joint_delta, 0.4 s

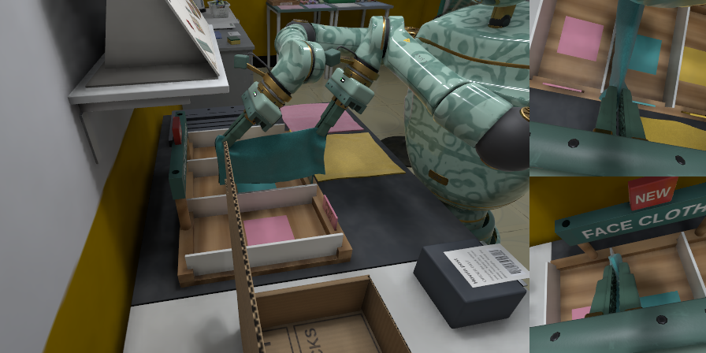R joints 113 25 -91 86 85 -104 115, 710 -158 198, 67 -25 -70, -34 -94 0, 6. L joints 105 2 -72 99 104 -123 114, 520 -90 201, 48 -17 -86, -34 -94 0, 5. Torso joints 190. Base. Camera 952 407 522, -41 -71 -57, -86 51 -1

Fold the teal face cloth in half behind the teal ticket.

R477492503443436559445501 L457479517452413519437501 B500500500
